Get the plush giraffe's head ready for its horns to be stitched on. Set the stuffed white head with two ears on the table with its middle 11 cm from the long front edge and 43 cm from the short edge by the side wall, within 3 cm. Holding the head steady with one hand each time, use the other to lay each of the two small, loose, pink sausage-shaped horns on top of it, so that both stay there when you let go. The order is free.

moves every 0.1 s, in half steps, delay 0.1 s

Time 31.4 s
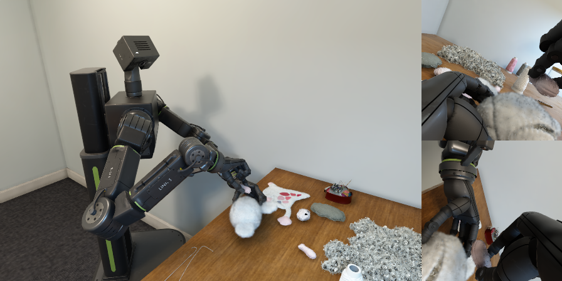C520 R520605426556579477556485582007t512524605i513550607m505537561r492534554l483533549e425613400 L524623430480530407404514525070t513502604i518419605m503419605r490426602l477424591e480610545

R502520499
R502520499
R502520499499500498500
R502520499
R502518499
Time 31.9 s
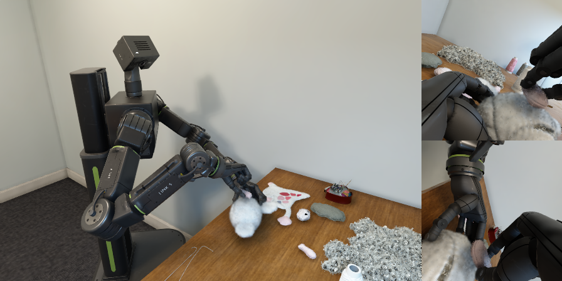C520 R521610425557579476555485582007t512524605i513550607m505537561r492534554l483533549e423615402 L524624430480530407404514525070t513502604i518419605m503419605r490426602l477424591e480610545

R502514499
hold
hold
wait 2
Rt501503499i501498499
Rt500499499i500504499m500500501r500500501l500499501
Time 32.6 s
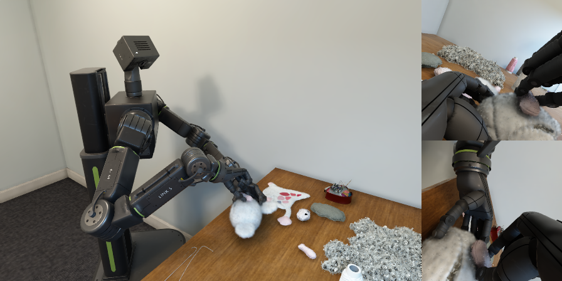C520 R521612425557579476555485582007t512524605i513551607m505537561r492534554l483533549e422616402 L524624430480530407404514525070t513502604i518419605m503419605r490426602l477424591e480610545

Rt501497499i500507499
Ri499507499
Rt501497500
hold
Rt500497500
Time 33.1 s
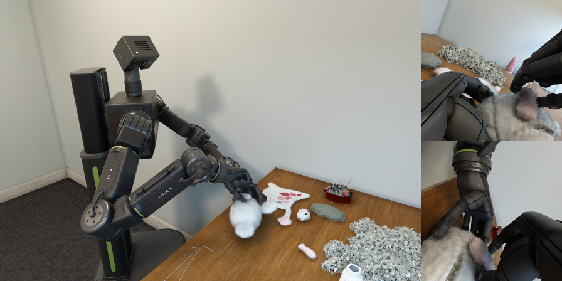C520 R521612425557579476555485582014t512521604i512558605m505537562r492534555l482532550e422616402 L524623430480530407404515525070t513502604i518419605m503419605r490426602l477424591e480610545

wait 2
Rt501498500
hold
Rt501499501
hold
R497496502
R495486504
R494474502
R504466492503502500500t500501500
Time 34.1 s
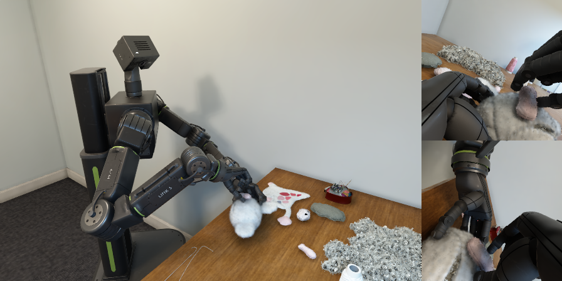C520 R521610425557579476555485582016t513519605i512558605m505537562r492534555l482532550e423615402 L524624430480530407404514525070t513502604i518419605m503419605r490426602l477424591e480610545

R517466480507506502500
R542486456512510506500
R565510436514512509500
R583528420518514511500
R592538413520516513500
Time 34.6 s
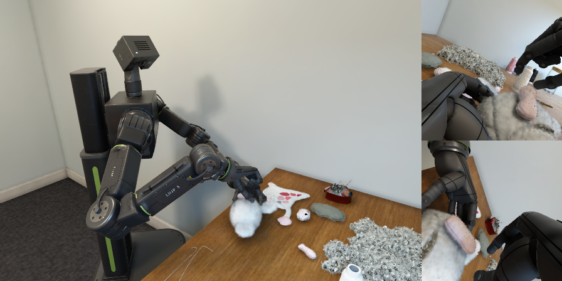C520 R531609415551584480561481577015t513520605i512558605m505537562r492534555l482532550e431610398 L524623430481530407404514525070t513502604i518419605m503419605r490426602l477424591e480610545

R597542410520516513500
R596542408518518511500
R592542409518518511500
R585538414517518510500
R568528427513514508500
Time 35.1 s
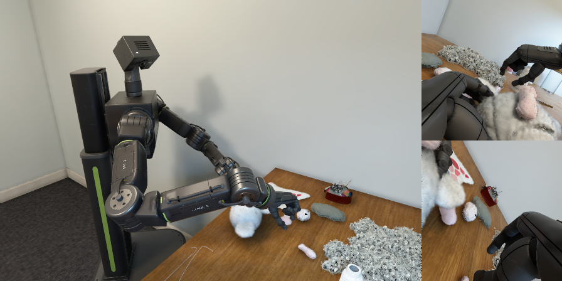C520 R553620395540591489572476565015t513520605i512558605m505537562r492534555l482532550e446599395 L524624430481530407404514525070t513502604i518419605m503419605r490426602l477424591e480611545

R549520446509510506500
R528510471504506502500
hold
hold
hold
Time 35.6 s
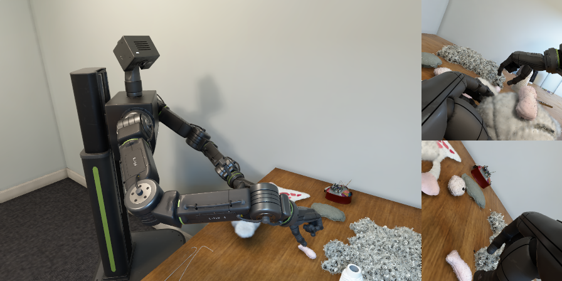C520 R558622390538592490575476561015t513520605i512558605m505537562r492534555l482532550e455598397 L524623430480530407404514525070t513502604i518419605m503419605r490426602l477424591e480611545

R497498502
hold
R498504501t499499500i500501500
R498518501
R501532502500502500500t500499500
R501540502
R503538500
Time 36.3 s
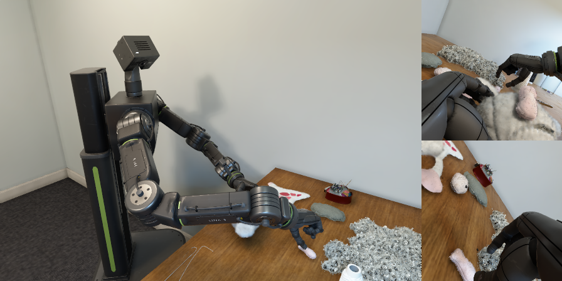C520 R558625390538592490575476561016t512519605i512559605m505537562r492534555l482532550e455600398 L524624430480530407404514525070t513502604i518419605m503419605r490426602l477424591e480611545

R501534502
R501524502
hold
hold
hold
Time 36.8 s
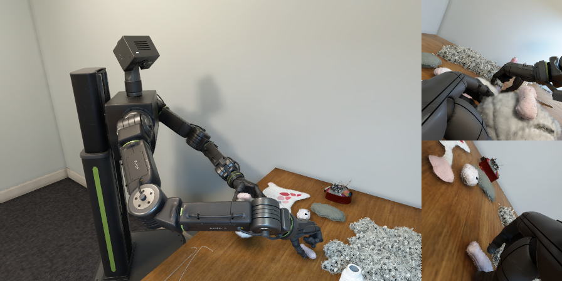C520 R559631390538592490576476561016t512520605i512559605m505537562r492534555l482532550e455602399 L524623430480530407404515525070t513502604i518419605m503419605r490426602l477424591e480611545

hold
Rt500506500i500495500
R498502501
Rt500506500i500494500
Rt501506500i501494500
Rt501503500
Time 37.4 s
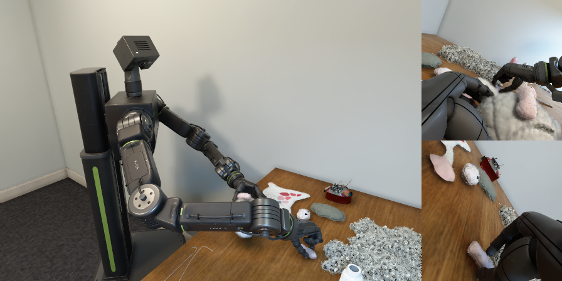C520 R559632389537592490576476561005t512527605i513552606m505537562r492534555l482532550e456602399 L524623430480530407404514525070t513502604i518419605m503419605r490426602l477424591e480611545

Rt502506498i501494498
Rt502511497i501490497m500500497r500500497l500500498
Rt502512497i501490497
Rt501507498i501494498l501500498
R498500501i501495499m500500497r500500498l501500498
Rt501506498r500500498
Rm500500497
R497500502r499501498l500501499
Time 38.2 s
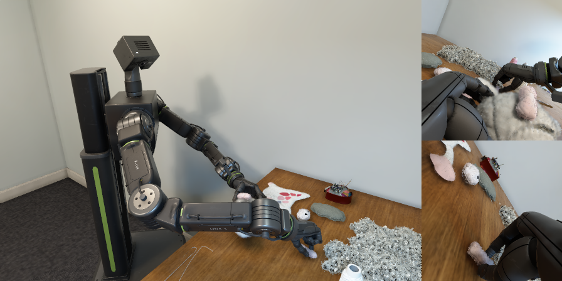C520 R559632389538592490576476561003t512529604i513551606m505537557r492534551l483533547e456602399 L524623430480530407404514525070t513502604i518419605m503419605r490426602l477424591e480611545

Rt501507498i501493497
R496494501t501508498i501491497m500500499l500501499
R496484501t502509498i501490497m500500498r500501498l500501498
R491466504t502508498i501492498
R486446508
R467434520502502499500t501509497
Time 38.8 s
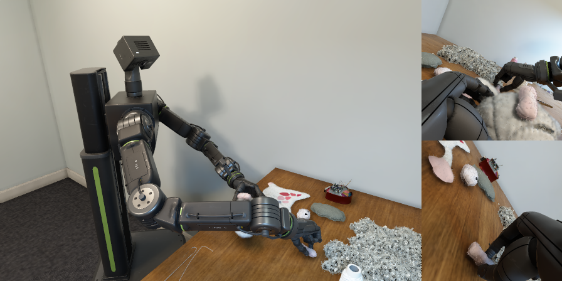C520 R558629390537592490576476561003t512528605i513550605m506537554r492535549l482534544e454601398 L524624430480530407404514525070t513502604i518419605m503419605r490426602l477424591e480611545

R443434538504502499500
R420440557504500499500t501508498
R406444571506498501500t501509498
R397448572506498501500i501491497
R393448570506500501500t501510497
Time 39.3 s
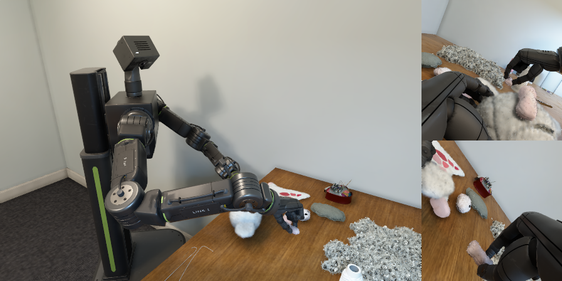C520 R542615401538592493576474560002t512529605i513550605m506537554r492536548l482534544e439600394 L524623430480530407404514525070t513502604i518419605m503419605r490426602l477424591e480610545

R393450568506500501500t501508498i501493498
R398452567506500501500t501507498i501494498
R412458559t501505499i501496499m500500502r500500501l500500501e451530514
R432468546504500502500m500500503r500499502l500500502e456508505
R456480531t500504499i500497499m500500503r500499503l500499502e467494500
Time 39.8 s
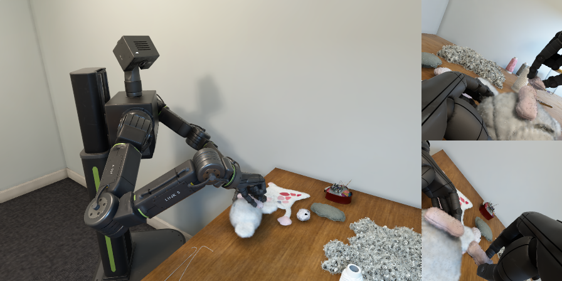C520 R524606413538592495576472559003t512528605i513550606m506537555r492535549l482534544e426608397 L524623430480530407404514525070t513502604i518419605m503419605r490426602l477424591e480611545

R475490516m500500503r500499503l500499502
Rt500504499l500499502
R495498504m500500502r500500502
hold
Rt501505499i501496499
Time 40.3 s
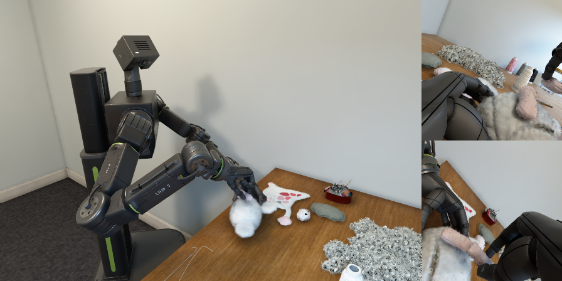C520 R520605416537593496576472558003t512528605i513551606m506537559r492534553l482533548e424607397 L524623430480530407404514525070t513502604i518419605m503419605r490426602l477424591e480610545

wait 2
R498506501
R500516500t500504499
R500524500t500503499
R500526500i500497499m500500501l501500501
R501526502r500500501
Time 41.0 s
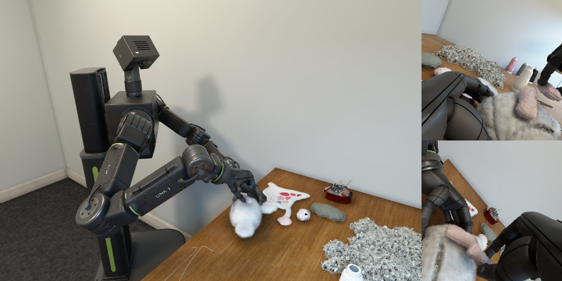C520 R520608416537593496576472558004t512528605i513551606m506537560r492534553l482533548e423609398 L524624430480530407404514525070t513502604i518419605m503419605r490426602l477424591e480610545

R501524502t500504499i500496499
Rt501507498i501494499r500500499
Rt501509497i501492498m500500498r500500498l500500498
Rm500500497
R498500501t501506498i501494498r500500498
Rt501505499i501495499l500501499
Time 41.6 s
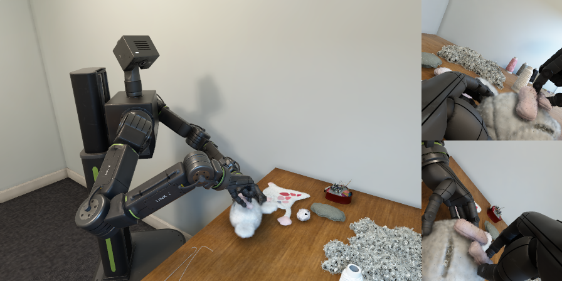C520 R521612416537593496576472558003t512529605i513550606m506537558r492534551l482533547e422610399 L524624430480530407404514525070t513502604i518419605m503419605r490426602l477424591e480610545

hold
Ri501494498
Ri501495498m500500501r500500501l500500501
Rt500500499i500500499m500500502r500500502
Rt500494500i499506500r500500503
Rt500493500i499507500m500500502l500500501
Rt500493500i499507500l500500501
Ri500504500m499500502r500500502l500500501
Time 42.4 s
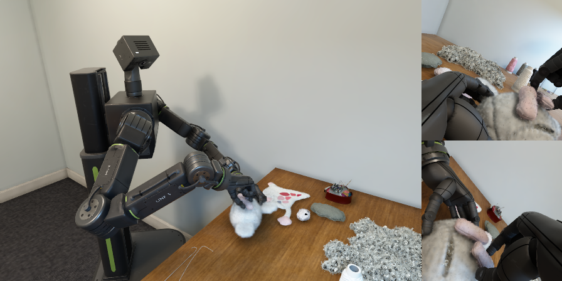C520 R521612416537593496576472558014t512521605i513558605m506537560r492534554l482534548e422610399 L524623430480530407404514525070t513502604i518419605m503419605r490426602l477424591e480610545

Rt500499500i500501500l500500501
Rm500500502l500500501
hold
Rm500500501l501499502
hold
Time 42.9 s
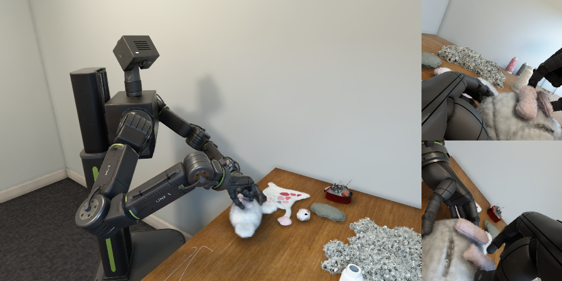C520 R521612416537593496576472558014t512521605i513558605m505537562r492534556l482533550e422610399 L524623430480530407404514525070t513502604i518419605m503419605r490426602l477424591e480610545

R498496501l500500501
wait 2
R497492502
R494482502l501499500
R494468495
R492456483
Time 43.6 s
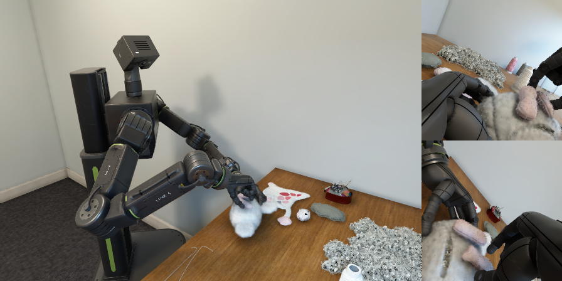C520 R520610416537593496576472558014t512521605i513558605m505537562r492534556l482533550e422609398 L524624430480530407404514525070t513502604i518419605m503419605r490426602l477424591e480610545

R494452459e505470484
R496454431e502460479
R499464408e499452478
R501470394e503454480
R501478402e505458484
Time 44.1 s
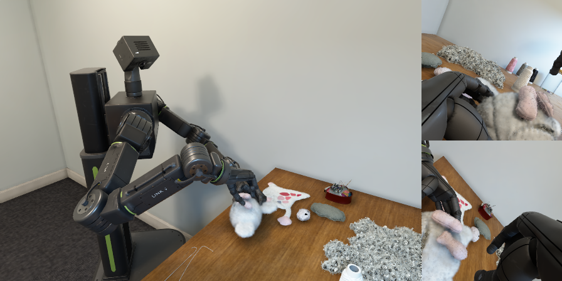C520 R520601403537593496576472558014t512521605i513558605m505537562r492534556l483532550e423601395 L524623430480530407404514525070t513502604i518419605m503419605r490426602l477424591e480610545

R501484422e504462485
R500490450e502470489
R499492476e498482494
R498496491
hold
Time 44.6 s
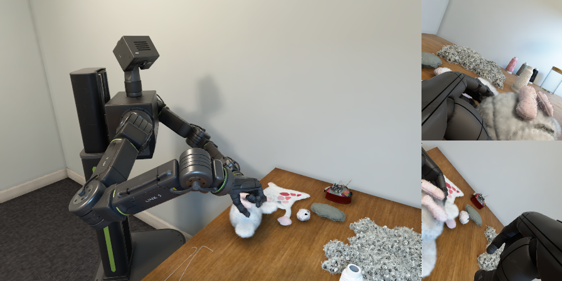C520 R520599390537593496576472558014t512521605i513558605m505537562r492534556l483532550e423596393 L524623430480530407404514525070t513502604i518419605m503419605r490426602l477424591e480611545

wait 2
Lt500493501i499503501m500501500r500497501l500497499
Lt500502500i499496500m500496500r500490501l500492497
Lt500508499i499495500m500492500r500486500l500490496
Lt500508499i499494499m501492500r500490499l500492496
Li500495499r500493499l500494497
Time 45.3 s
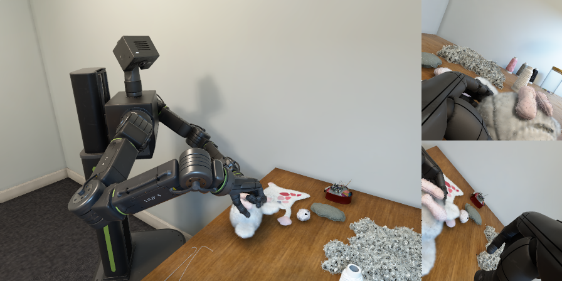C520 R520599389537593496576472558014t512521605i513558605m505537562r492534556l483532550e423596393 L524623430480530407404514525080t513507604i518414605m503413605r489414603l477417588e480611545

Lm500498500
hold
hold
L500498510
L503498518
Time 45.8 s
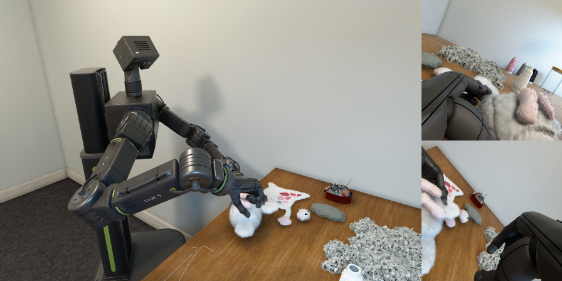C520 R520599389537593496576472558014t512521605i513558605m505537562r492534556l483532550e423596393 L524623430480530407404514525081t513511603i518412604m503410605r489410602l476412586e480611546

L506498528
L510496533
L514484535
L522468533
L528442521
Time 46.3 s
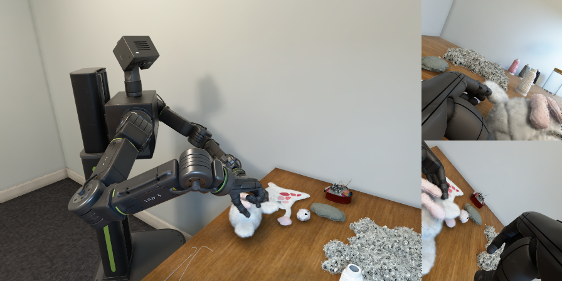C520 R521599389537593496576472558014t512521605i513558605m505537562r492534556l483532550e423596393 L528620437481530407404514525081t513511603i518412604m503410605r489410602l476412586e483609552

L533422510
L533410500
L533410498
L526426498
L519446498
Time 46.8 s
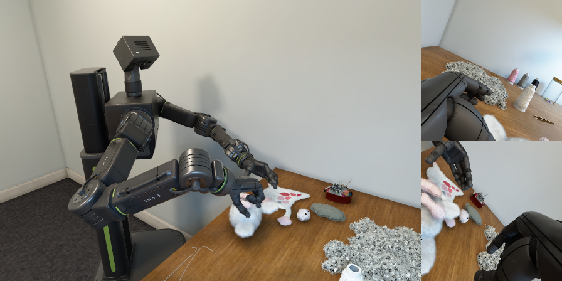C520 R521599389537593496576472558014t512521605i513558605m505537562r492534556l483532550e423596393 L534605437480530407404514525081t513511603i518412604m503410605r489410602l476412586e490593552

L508468501
hold
hold
hold
hold
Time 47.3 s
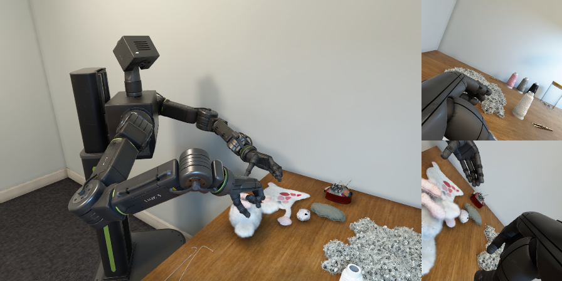C520 R521599389537593496576472558014t512521605i513558605m505537562r492534556l483532550e423596393 L535601437480530407404514525081t513511603i518412604m503410605r489410602l476412586e491589552

hold
hold
hold
hold
hold
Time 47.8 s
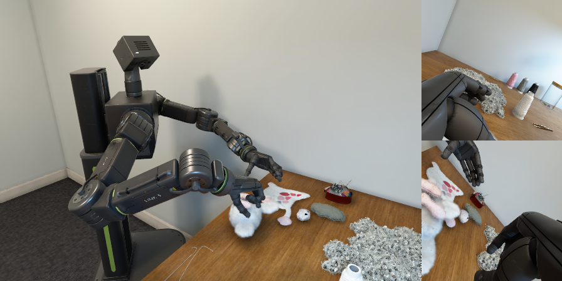C520 R521599389537593496576472558014t512521605i513558605m505537562r492534556l483532550e423596393 L535601437480530407404514525081t513511603i518412604m503410605r489410602l476412586e491590552

hold
hold
hold
hold
hold
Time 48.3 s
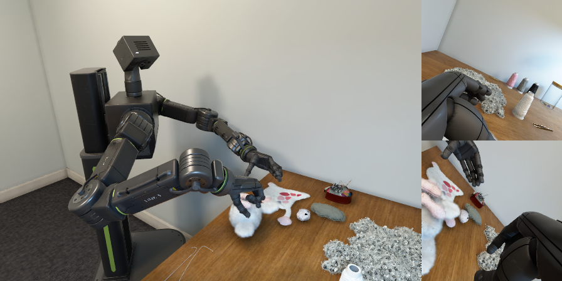C520 R521599389537593496576472558014t512521605i513558605m505537562r492534556l483532550e423596393 L535601437480530407404514525081t513511603i518412604m503410605r489410602l476412586e491590552

done
